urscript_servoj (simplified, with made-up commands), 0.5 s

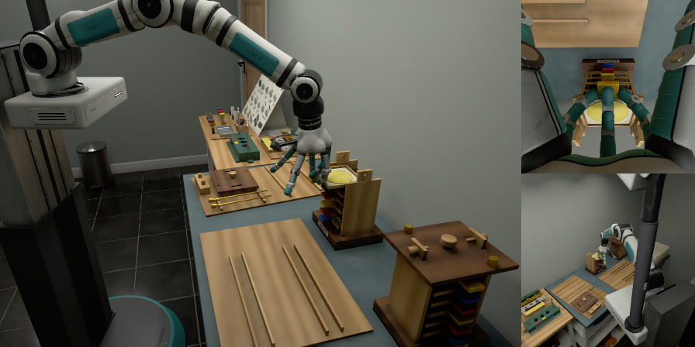R joints 10 64 58 5 51 -65, 781 -117 198, 13 4 -99, 60 79 11, 87, tips 0 -124 123, 114 -37 127, 15 16 146, 4 -7 134, -20 -9 146. Torso joints 925. Base. Camera 668 -1022 647, -3 90 -44, 100 3 -1
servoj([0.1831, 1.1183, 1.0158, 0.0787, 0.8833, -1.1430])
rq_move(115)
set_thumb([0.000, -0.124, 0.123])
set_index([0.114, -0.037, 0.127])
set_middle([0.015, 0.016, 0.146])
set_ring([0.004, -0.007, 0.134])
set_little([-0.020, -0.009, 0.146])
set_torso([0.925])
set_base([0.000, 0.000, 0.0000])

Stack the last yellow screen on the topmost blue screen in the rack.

servoj([0.1588, 1.2635, 0.7490, 0.0698, 0.9981, -1.1065])
rq_move(140)
set_thumb([0.000, -0.124, 0.124])
set_index([0.118, -0.038, 0.123])
set_middle([0.003, 0.006, 0.138])
set_ring([0.003, -0.006, 0.134])
set_little([-0.008, -0.001, 0.139])
